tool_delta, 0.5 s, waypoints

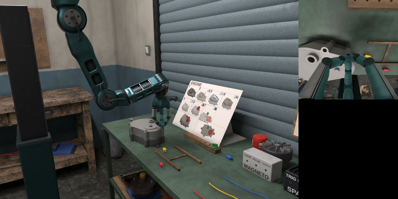R 45 416 1169, 0 100 -1, -3 -1 -100, 0, tips 0 -8 152, 7 4 151, -8 5 151. Base. Camera 520, -1 24 97, 100 5 0

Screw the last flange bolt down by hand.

R498501495500499580500t500513494i484491492m516491492 B500500500
